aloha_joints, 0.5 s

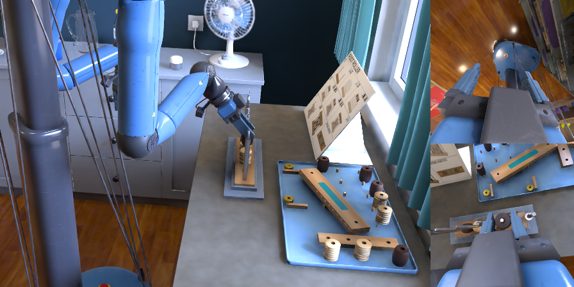R joints -24 -13 122 -36 -89 58, 434 -200 167, 49 -42 -76, -65 -76 0, 36. L joints 6 -29 132 0 -103 0, 256 233 106, 0 0 -100, 10 -100 0, 94. Torso joints 785. Base. Camera -476 -1188 832, 55 69 -47, 80 -60 4
[0.104, -0.500, 2.302, 0.004, -1.801, -0.003, 1.00, -0.418, -0.224, 2.133, -0.622, -1.559, 1.018, 0.39, 0.785, 0.000, 0.000, 0.000]

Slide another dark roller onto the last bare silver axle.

[0.104, -0.500, 2.302, 0.005, -1.800, -0.004, 1.00, -0.419, -0.247, 1.878, -0.643, -1.335, 1.183, 0.28, 0.785, 0.000, 0.000, 0.000]
